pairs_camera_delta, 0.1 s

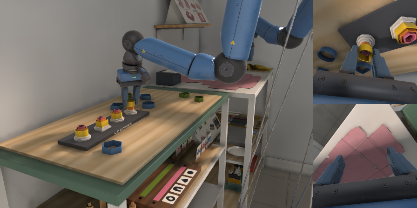R 462 -238 1438, 2 96 28, -89 15 -43, 94. L -97 -11 994, -9 87 49, -90 14 -42, 33. Base. Camera 335, -2 -96 -28

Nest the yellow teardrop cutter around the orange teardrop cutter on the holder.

R: position x=+0 y=+0 z=+0 | L: position x=+0 y=+11 z=+3 rotation rx=+0.0 ry=+0.0 rz=+0.1 grip=-5 | base forward=+0 left=+0 turn_left=+0.0
